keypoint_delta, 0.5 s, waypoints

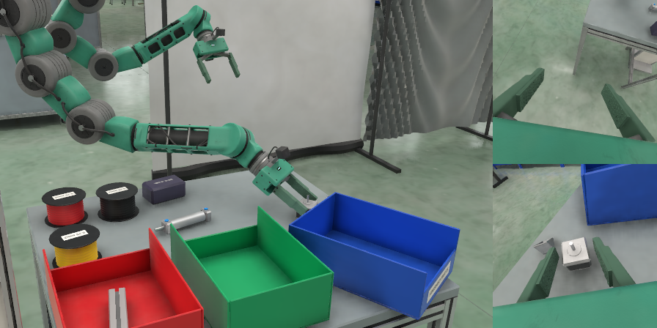R 165 579 1172, 76 53 -38, -44 0 -90, 60. L -73 418 1850, 40 72 -57, -86 8 -51, 104. Base. Camera 612, 1 37 93, 100 -2 0

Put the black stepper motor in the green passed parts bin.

R505514497499500496503500505 L500500500 B500500500
